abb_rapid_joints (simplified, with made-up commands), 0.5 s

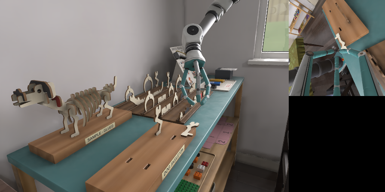R joints 59 83 -105 112 -60 34 -89, 320 -202 115, 3 64 -77, -5 -77 -64, 22, tips 0 -18 200, 15 8 200, -15 9 200. Torso joints 515. Base. Camera 471 459 342, 6 -95 -29, -100 -4 -5
MoveAbsJ [59.3,82.6,-105.4,112.4,-60.2,34.5,-89.3], v10, fine, tool0;
g_MoveTo 22.4;
Set_thumb [0.0,-17.8,199.6];
Set_index [15.1,8.4,199.9];
Set_middle [-15.5,8.6,199.8];
Set_torso [514.7];
Set_base [0.0,0.0,0.0];

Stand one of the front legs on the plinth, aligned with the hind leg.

MoveAbsJ [40.5,82.8,-103.0,106.3,-12.0,34.7,-142.6], v200, fine, tool0;
g_MoveTo 22.5;
Set_thumb [0.0,-17.9,199.0];
Set_index [15.0,8.4,199.9];
Set_middle [-15.8,8.7,199.9];
Set_base [0.0,-0.3,0.0];
